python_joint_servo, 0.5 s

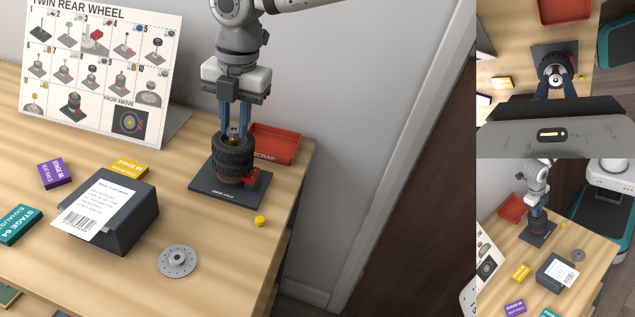R joints 20 33 78 0 69 -96, 631 -205 144, 0 0 -100, -97 24 0, 26. Torso joints 317. Camera 553 304 492, 10 -77 -63, -99 -17 4
arm.servo_j([0.345, 0.568, 1.369, -0.001, 1.204, -1.674])
arm.gripper.move(0.026)
torso.move(0.317)

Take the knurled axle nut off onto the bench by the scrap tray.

arm.servo_j([0.374, 0.601, 1.227, 0.001, 1.307, -1.588])
arm.gripper.move(0.000)
